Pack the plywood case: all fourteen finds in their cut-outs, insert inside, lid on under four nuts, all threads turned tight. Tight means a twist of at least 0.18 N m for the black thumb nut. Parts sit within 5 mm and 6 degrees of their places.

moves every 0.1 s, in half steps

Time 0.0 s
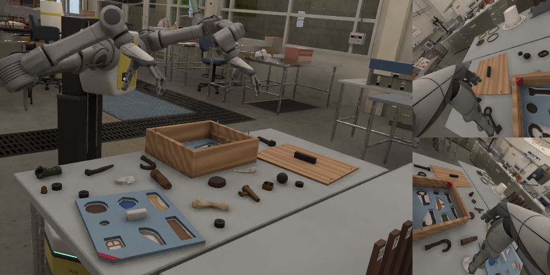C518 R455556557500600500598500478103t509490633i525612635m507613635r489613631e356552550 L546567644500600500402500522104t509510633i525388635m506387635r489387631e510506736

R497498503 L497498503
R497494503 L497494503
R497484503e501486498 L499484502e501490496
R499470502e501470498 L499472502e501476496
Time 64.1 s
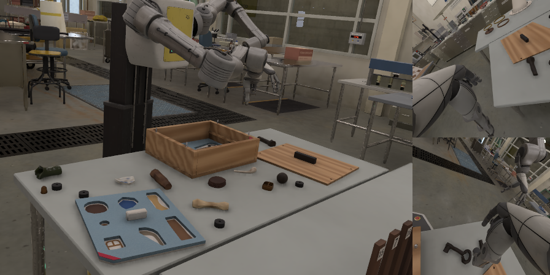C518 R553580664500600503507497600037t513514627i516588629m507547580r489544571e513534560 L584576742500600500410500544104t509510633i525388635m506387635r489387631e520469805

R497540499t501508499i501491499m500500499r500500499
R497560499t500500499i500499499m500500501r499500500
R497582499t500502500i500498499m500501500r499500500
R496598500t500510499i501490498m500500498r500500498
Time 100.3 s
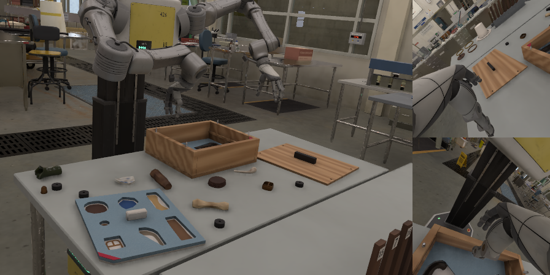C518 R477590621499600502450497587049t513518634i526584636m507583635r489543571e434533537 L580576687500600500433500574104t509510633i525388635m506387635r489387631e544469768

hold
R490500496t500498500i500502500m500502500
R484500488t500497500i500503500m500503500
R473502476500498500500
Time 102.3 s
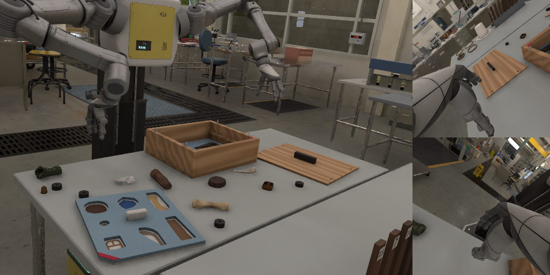C518 R415599559499600503439497579054t513516634i526586636m507586635r489543571e361508531 L580576687500600500433500574104t509510633i525388635m506387635r489387631e544469768

R422510422499494501500
R424510423499494501500
R424514423
R427522429497496500500e475484513
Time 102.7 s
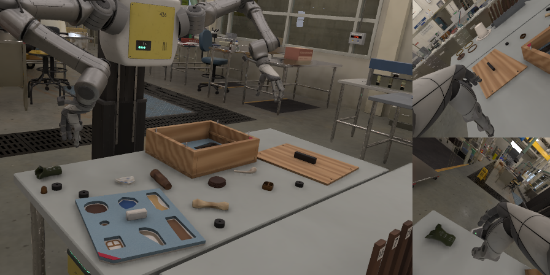C518 R401602545499600503437497577054t513516634i526586636m507586635r489543571e352502536 L580576687500600500433500574104t509510633i525388635m506387635r489387631e544469768

R433532434497494500500e483492509
R446544446
R458550460
R473542473499498501500
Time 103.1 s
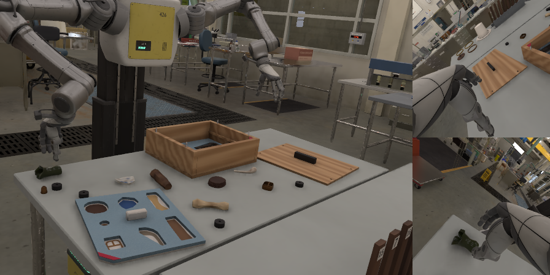C518 R388611532498600503435497576054t513516634i526586636m507586635r489543571e349503537 L580576687500600500433500574104t509510633i525388635m506387635r489387631e544469768

R485528484
R494512495
hold
hold
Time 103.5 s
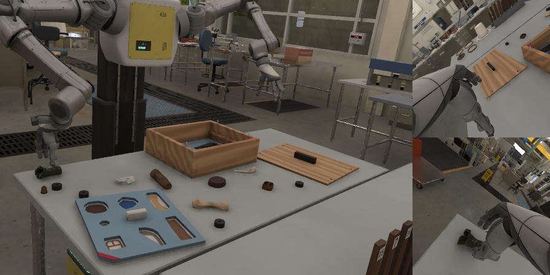C518 R387614531498600502434497575054t513516634i526586636m507586635r489543571e350506537 L580576687500600500433500574104t509510633i525388635m506387635r489387631e544469768

R499500501
hold
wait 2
R501500501
hold
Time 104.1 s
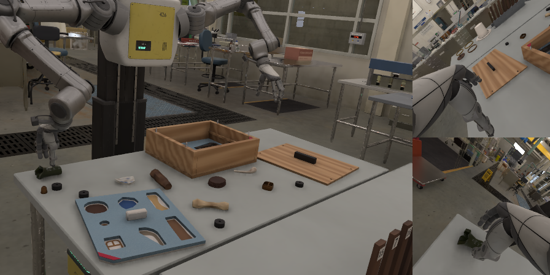C518 R387614531498600502434497575054t513516634i526586636m507586635r489543571e350506537 L580576687500600500433500574104t509510633i525388635m506387635r489387631e544469768

hold
hold
R500508500
R503518500500500497500
R501532501
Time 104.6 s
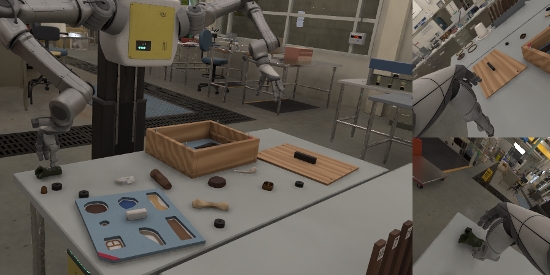C518 R388616531498600502434497575054t513516634i526586636m507586635r489543571e351507536 L580576687500600500433500574104t509510633i525388635m506387635r489387631e544469768

R499540501
R499536501
R499522501
R499510501
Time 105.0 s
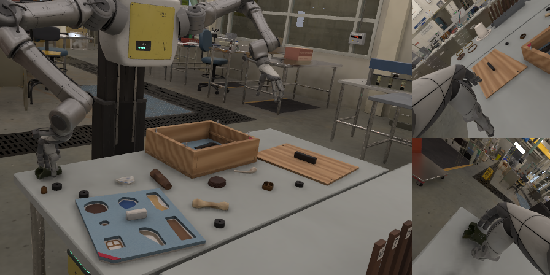C518 R388623530499600502434498575054t513516634i526586636m507586635r489543571e352512536 L580576686500600500433500574104t509510633i525388635m506387635r489387631e544469768

hold
hold
Rt500502500i500498500m500498500
Rt501505500i500495500m500495500
Rt501505500i500495500m500495500
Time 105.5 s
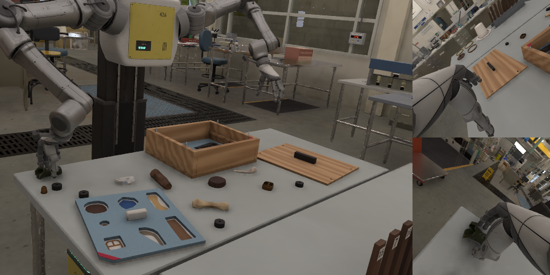C518 R388624531499600502434498575050t513518634i526584636m507584635r489543571e353513536 L580576687500600500433500574104t509510633i525388635m506387635r489387631e544469768

Rt501504500i500494500m500495500
Rt501504500i500494500m500495500
Ri500494500m500495500
Rt501503500i500494500m500495500
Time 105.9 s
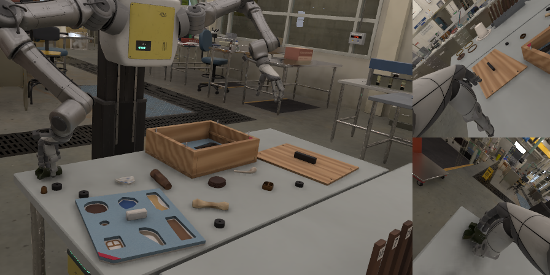C518 R388624531499600502434498575040t514522634i526578636m507578635r489543571e353513536 L580576687500600500433500574104t509510633i525388635m506387635r489387631e544469768

Rt500499500i500499499m500495500
Rm500495500
Rm500495500
Rt500506499i499497500m500499499
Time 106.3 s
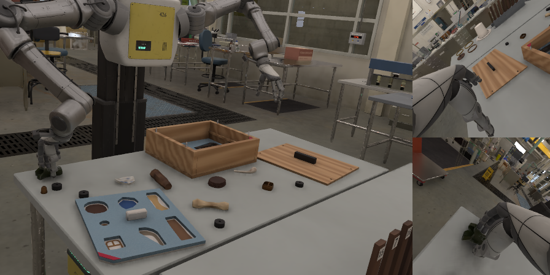C518 R388624531499600502434498575038t514520634i526576635m507573636r489543571e353513536 L580576687500600500433500574104t509510633i525388635m506387635r489387631e544469768

Rt501513498i499494499m500497498r500501497
Rt502520496i499491498m500494497r500500497
Rt501519496i499491498m499492497r500500497
Rt501518496i499490498m499491497r500500497
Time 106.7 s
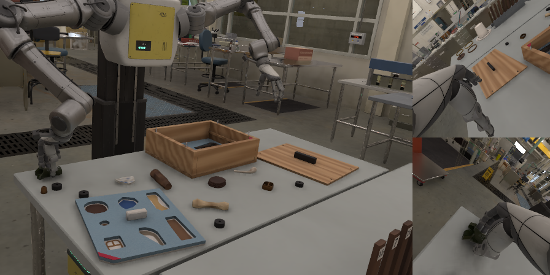C518 R388624531499600502434498575034t514523634i526575635m507573635r489543568e353513536 L580576687500600500433500574104t509510633i525388635m506387635r489387631e544469768

Rt501518496r500500497
Rt501519496r500500497
Rt501519496i499490498r500501497
Rt501520496r500501497
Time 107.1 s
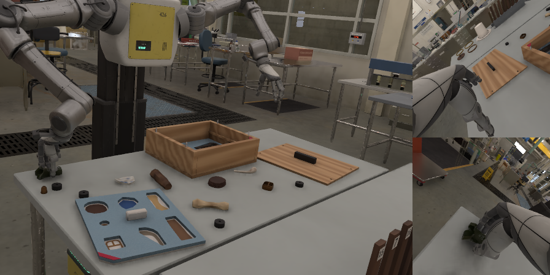C518 R388624531499600502434498575034t514523634i526575635m506573635r489544565e353513536 L580576687500600500433500574104t509510633i525388635m506387635r489387631e544469768

R499498501t501520495r500501497
R497490500t501520495r500501497
R499478501t501520495i499489497
R506464505t501519495r500501499
